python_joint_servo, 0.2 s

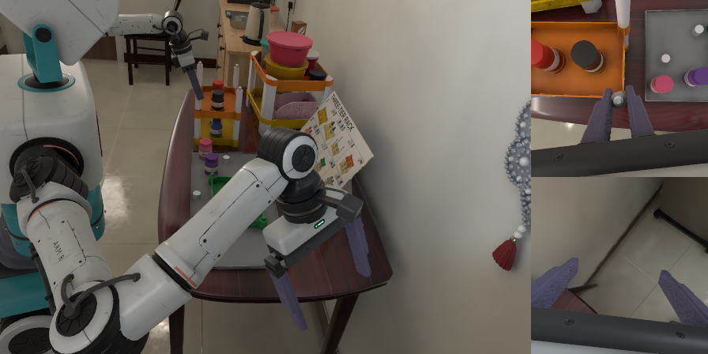R joints 122 85 -91 102 -102 105 -89, 427 -546 1110, 33 -26 -91, -94 -22 -27, 128. L joints 102 74 -95 93 -89 77 10, 527 441 984, 34 -6 -94, -16 -99 0, 21. Torso joints 345. Base. Camera 94 -864 1626, 41 71 -58, 90 -42 12
right.servo_j([2.127, 1.478, -1.588, 1.781, -1.775, 1.828, -1.553])
right.gripper.move(0.128)
left.servo_j([1.787, 1.294, -1.654, 1.622, -1.560, 1.345, 0.168])
left.gripper.move(0.021)
torso.move(0.345)
base.move(0.000, 0.000, 0.000)

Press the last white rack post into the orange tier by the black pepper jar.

right.servo_j([2.126, 1.476, -1.589, 1.780, -1.775, 1.828, -1.552])
left.servo_j([1.774, 1.295, -1.658, 1.622, -1.564, 1.330, 0.168])
left.gripper.move(0.010)
